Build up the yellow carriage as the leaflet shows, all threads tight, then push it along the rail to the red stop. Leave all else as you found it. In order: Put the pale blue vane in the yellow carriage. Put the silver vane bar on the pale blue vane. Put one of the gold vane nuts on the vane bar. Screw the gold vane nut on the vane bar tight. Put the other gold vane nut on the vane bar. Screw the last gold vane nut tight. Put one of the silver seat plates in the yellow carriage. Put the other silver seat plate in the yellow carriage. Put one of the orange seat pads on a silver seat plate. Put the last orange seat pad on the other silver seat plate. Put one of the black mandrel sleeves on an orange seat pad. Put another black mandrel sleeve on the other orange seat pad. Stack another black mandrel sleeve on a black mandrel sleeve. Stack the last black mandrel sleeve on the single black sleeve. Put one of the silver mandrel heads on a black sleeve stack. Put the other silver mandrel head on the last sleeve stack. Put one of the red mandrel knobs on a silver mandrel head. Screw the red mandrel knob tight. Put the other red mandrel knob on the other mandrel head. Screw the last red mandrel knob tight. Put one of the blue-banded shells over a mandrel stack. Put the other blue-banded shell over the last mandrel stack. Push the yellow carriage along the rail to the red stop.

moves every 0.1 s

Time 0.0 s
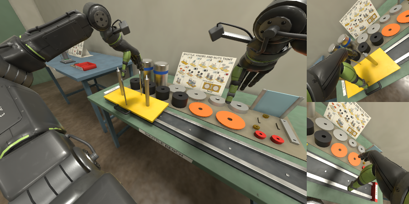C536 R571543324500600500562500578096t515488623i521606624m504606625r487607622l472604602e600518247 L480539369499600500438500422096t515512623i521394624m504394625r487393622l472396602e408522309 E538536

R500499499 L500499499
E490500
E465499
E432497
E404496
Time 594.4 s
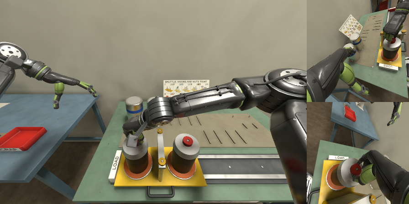C535 R485593314500600500415500552021t515521624i515572625m506543572r490540564l479539558e581528302 L420561340516597481424500435096t515524616i521382616m504381618r487381614l472384594e384556275 E500534

Ri505466487m500500497r500500497l501500497
Rt505537487i507464486m500500497r500500497
Rm500500497r500500497l500500498
Rt505536487m500500497r500500497l500500498
R501498499500501500500
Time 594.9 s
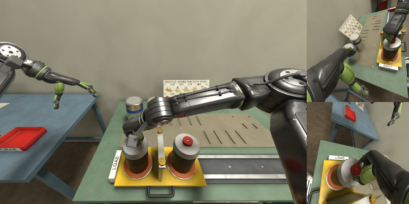C535 R485593314500600500415500552021t514522624i514571625m506543567r490540560l479539554e581528302 L420561340516597481424500435096t515524616i521382616m504381618r487381614l472384594e384556275 E500534

R502498500500505500500m500500497r500501497l500501498
R502498500500509500500
R502498500500510500500
R501498500500510501500m500501498r499501498l500501498
R501498500500510500500
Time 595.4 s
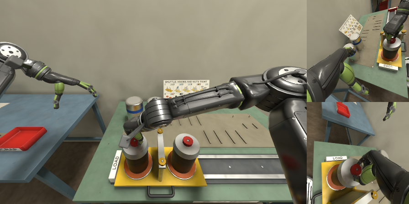C535 R485593314500600500424500565021t511522624i514571625m506544564r490541557l479541552e579526302 L420561340516597481424500435096t515524616i521382616m504381618r487381614l472384594e384556275 E500534

R502498500500510500500e492493499
R501498500500510500500t509537486i506465486m500501499r500502499l500501499
R501498499501510500500
R501498499501509500500
R501499498500509500500t512537487
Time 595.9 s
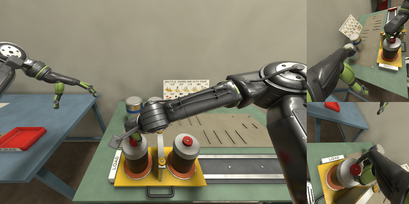C535 R485593314500600500436499577021t509522624i519571626m506545563r490543556l478542550e575524302 L420561340516597481424500435096t515524616i521382616m504381618r487381614l472384594e384556275 E500534

R500499498500510500500
R500499499500510500500t513537486
R501499499499509500500
R501499499499509500500t516537486
R501499499500510499500
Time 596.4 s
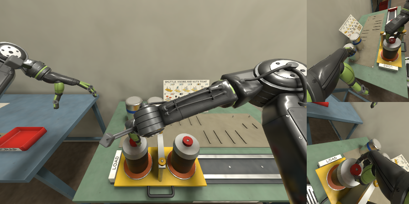C535 R485593314499600500450500586020t507522623i520570625m506545563r490543556l478542550e572523302 L420561340516597481424500435096t515524616i521382616m504381618r487381614l472384594e384556275 E500534

R501499499500510499500t519537486
R501499499500510500500
R501499499500510500500t521537486
R501499499500508500500e489494498
R501499499500505500500t522538485i500466485
